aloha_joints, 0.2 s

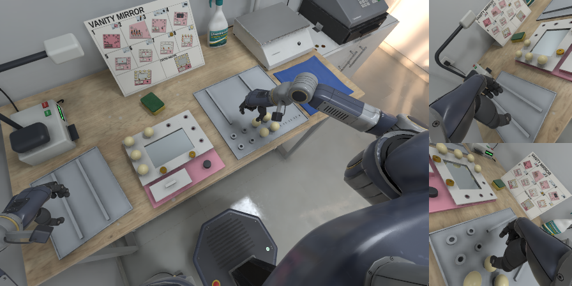R joints 79 64 -95 110 64 -57 0, 451 -237 973, 1 0 -100, 85 52 1, 31, tips 15 15 124, 15 78 125, 6 44 74, -10 40 66, -21 39 60. L joints 91 53 -61 101 71 -87 -26, 416 420 1043, 0 -1 -100, -94 34 0, 52, tips 15 -14 124, 20 -79 125, 4 -81 126, -13 -81 122, -28 -82 109. Torso joints 656. Base. Camera 153 118 1611, 37 -24 -90, -49 -87 3
[1.585, 0.932, -1.056, 1.756, 1.248, -1.513, -0.446, 0.54, 0.015, -0.014, 0.124, 0.020, -0.079, 0.125, 0.004, -0.081, 0.126, -0.013, -0.081, 0.122, -0.028, -0.082, 0.109, 1.376, 1.123, -1.658, 1.921, 1.115, -0.990, 0.000, 0.32, 0.015, 0.015, 0.124, 0.015, 0.078, 0.125, 0.006, 0.044, 0.074, -0.010, 0.040, 0.066, -0.021, 0.039, 0.060, 0.656, 0.000, 0.000, 0.000]

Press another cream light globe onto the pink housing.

[1.583, 0.934, -1.056, 1.754, 1.247, -1.513, -0.445, 0.53, 0.015, -0.014, 0.124, 0.021, -0.080, 0.125, 0.004, -0.081, 0.126, -0.013, -0.081, 0.122, -0.028, -0.082, 0.109, 1.477, 1.130, -1.683, 1.906, 1.191, -0.971, -0.126, 0.32, 0.015, 0.014, 0.124, 0.015, 0.078, 0.125, 0.006, 0.044, 0.074, -0.010, 0.040, 0.066, -0.021, 0.039, 0.060, 0.656, 0.000, 0.000, 0.000]
